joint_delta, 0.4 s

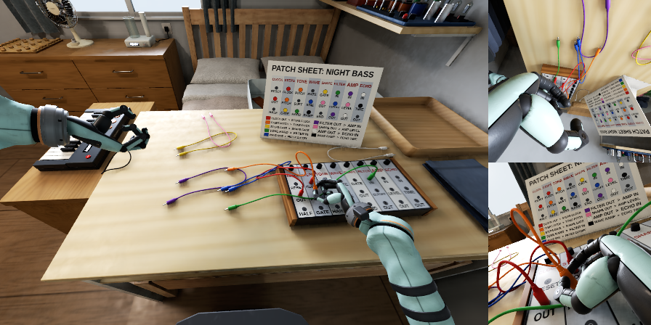R joints -3 26 4 128 54 -46 72, 463 -225 870, 44 80 -40, 88 -47 5, 2, tips 16 28 90, 15 47 91, 6 38 52. L joints 37 72 -3 122 -92 66 8, 500 194 1093, 78 -62 2, 37 50 78, 12, tips 15 -22 90, 14 -57 92, 6 -37 62. Torso joints 199. Base. Head -3 38. Camera 171 -3 1318, 67 -4 -74, -5 -100 1

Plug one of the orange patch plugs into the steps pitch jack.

R492507504500509508493498t501514493i503488492m500499501 L501500499500500500501499t501500500i500499500m500500500 B500500500 E500500
